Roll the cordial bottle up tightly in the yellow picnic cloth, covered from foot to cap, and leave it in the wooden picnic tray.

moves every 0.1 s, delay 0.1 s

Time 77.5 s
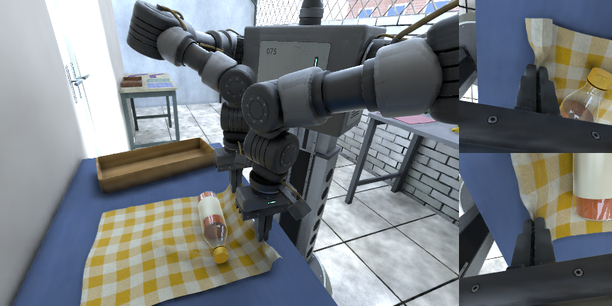C527 R505597384500600500405500470002e454498402 L518597341500600501405501470002e558504304

R470488490 L470488491e485482511
R469492490 L469492490e483481513
R467496490 L467496489e483486513
R466499489 L466499489
R466501489 L466501489
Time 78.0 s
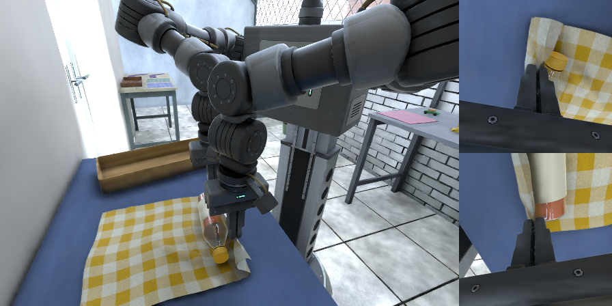C527 R489591380501600500405501470002e445492410 L502591337501600501405501470002e550496310

R467503489 L467503489
R468505489 L468505489
R469508490 L469508489
R471512491 L471512490
R476518492e495507503 L476518492
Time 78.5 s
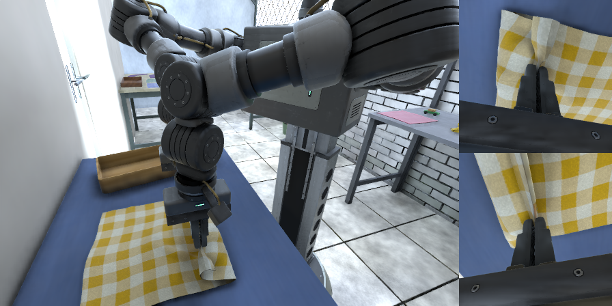C527 R472592374501600500405501470002e438494416 L486592331501600501405501470002e539499317

R481522494 L481522494
R489522496 L489523496
R497520498 L497521498
R507514501 L507514502
R515508504 L516507504
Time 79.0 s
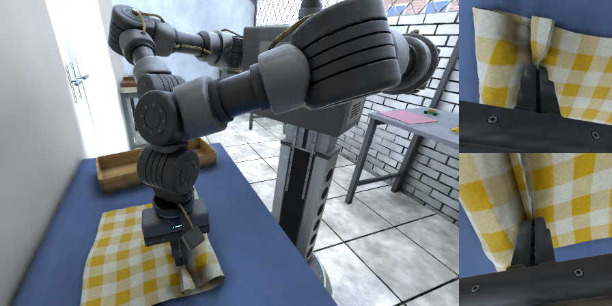C527 R464602372500600500405501470002e437500416 L478602329501600501405501470002e532507322

R523505507 L525504507
R529504509 L530503509500500500500
R530503510500500500500 L532502509
R530503510e512498489 L532502509
R529503509 L531503510
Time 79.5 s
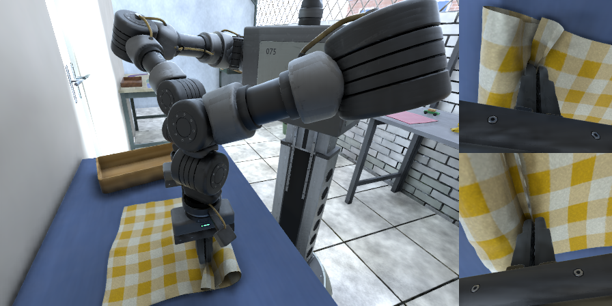C527 R476604375500600500405500470002e439503413 L491603333500600500405500470002e541507314

R529503510 L531503510
R530503510 L532503510
R529504509 L531503509
R526504508 L529503508
R522503507 L523502507
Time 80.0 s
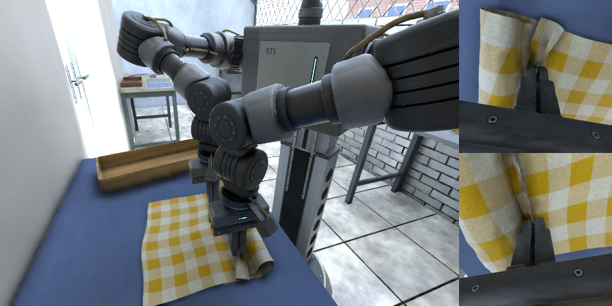C527 R491604380500600500404500470002e446504406 L507604338500600500405500470002e551507307

R514502505 L514502505
R506502502 L506502502
L501502500
hold
hold
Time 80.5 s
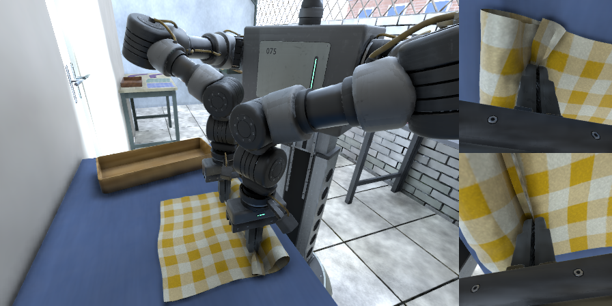C527 R498604382500600500405500470002e450505403 L514604340500600500405500470002e555508305

hold
L498501499500500500523
L495500498
R499502500 L492498498
L492494500501500500500
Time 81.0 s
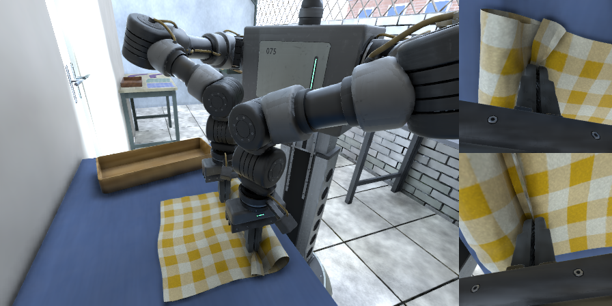C527 R498604382500600500405500470002e450505403 L514604340500600500405500470002e554508305

L492483504503500501500
L495473509505500502500
L501475517507500502500e511481497
L507483526508500502500
L513492533509500503500
